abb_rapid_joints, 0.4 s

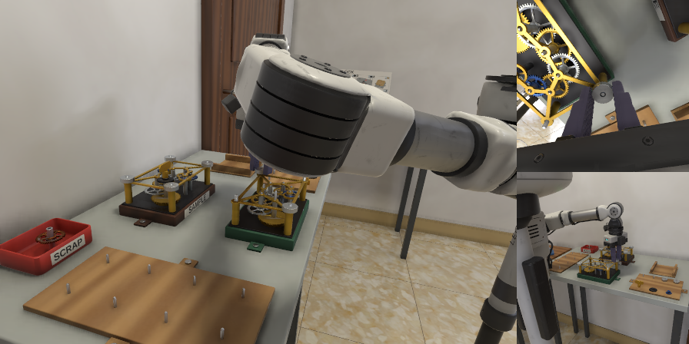R joints -45 99 76 119 76 98 35, 638 -107 84, 1 0 -100, 94 -34 1, 24. Torso joints 525. Base. Camera 470 513 294, 25 -91 -33, -96 -29 6
MoveAbsJ [-45.3,99.0,76.0,118.7,75.8,97.8,34.6], vmax, fine, tool0;
g_MoveTo 24.0;
Set_torso [524.8];
Set_base [0.0,0.0,0.0];

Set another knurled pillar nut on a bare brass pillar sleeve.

MoveAbsJ [-45.2,99.3,76.3,118.6,75.4,97.3,87.7], vmax, fine, tool0;
g_MoveTo 19.6;
